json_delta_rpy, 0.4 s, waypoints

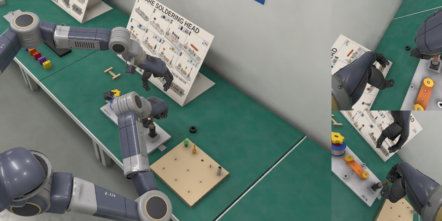R 549 -108 107, 8 -2 -100, 96 25 7, 8, tips 17 30 107, 18 62 108, 7 44 69, -10 42 59, -22 40 53. L 650 -15 133, 0 0 -100, -80 60 0, 48, tips 15 -15 124, 24 -78 125, 6 -78 125, -10 -40 66, -21 -39 60. Base. Camera 10 -756 1097, 45 49 -74, 73 -68 0

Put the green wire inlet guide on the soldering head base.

{"right": {"position": {"x": -0.3, "y": -0.4, "z": 15.4}, "grip": 0.07, "thumb": {"thumb_x": 0.1, "thumb_y": 1.5, "thumb_z": -0.1}, "index": {"index_x": -0.1, "index_y": 0.9, "index_z": 0.0}, "middle": {"middle_x": 0.0, "middle_y": 0.0, "middle_z": 5.0}, "ring": {"ring_x": 0.0, "ring_y": -2.0, "ring_z": 6.0}, "little": {"little_x": 1.0, "little_y": -1.0, "little_z": 6.0}}, "left": {"position": {"x": 0.0, "y": -0.1, "z": 0.0}, "grip": 0.51, "thumb": {"thumb_x": 0.1, "thumb_y": 0.5, "thumb_z": -0.4}, "index": {"index_x": 0.0, "index_y": 0.4, "index_z": 0.0}, "middle": {"middle_x": -0.7, "middle_y": 0.4, "middle_z": 0.0}, "ring": {"ring_x": 0.0, "ring_y": 0.0, "ring_z": -0.1}, "little": {"little_x": 0.3, "little_y": 0.1, "little_z": 0.1}}}
